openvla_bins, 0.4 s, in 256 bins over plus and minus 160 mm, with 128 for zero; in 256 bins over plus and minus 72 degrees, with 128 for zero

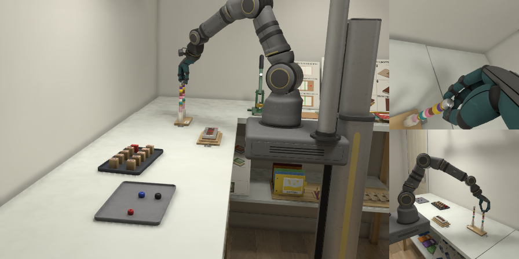R -44 -203 1754, -2 98 21, -45 -19 87, 7, tips 8 31 103, 20 53 106, 5 47 104. Base. Camera 1174, 3 -97 -23

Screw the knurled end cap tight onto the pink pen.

129 127 129 131 63 113 55 131 125 129 128 128 128 129 133 129 128 128 128
